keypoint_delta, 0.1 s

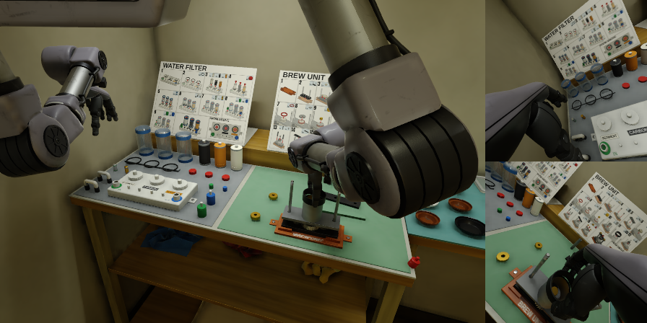R 189 446 667, 0 100 0, 15 0 99, 52, tips 15 12 125, 23 79 125, 5 79 125, -12 43 56, -28 40 51. L -408 333 862, 0 100 0, -3 0 -100, 96, tips 15 12 123, 26 -105 124, 5 -106 125, -16 -106 122, -40 -102 103. Base. Camera 569, 0 47 88, 100 -1 0

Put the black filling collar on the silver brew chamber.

R501507500502500516498500487t501516498i500492499m500491498r500500500l500500501 L500500500 B500500500
